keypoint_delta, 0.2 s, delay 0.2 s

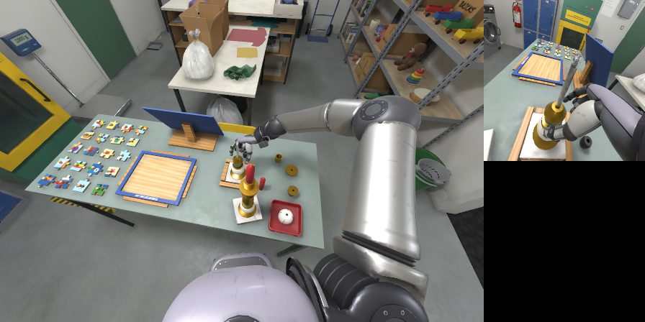R -12 544 375, -27 86 -43, -83 1 56, 38, tips 13 5 105, 13 74 105, 5 36 57, -9 35 50. Base. Head -5 57. Camera 680, 0 84 55, 100 0 0

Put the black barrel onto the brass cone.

R536510553487500501489500518t500498500i500502500m500500504r501499505 B500500500 E501499
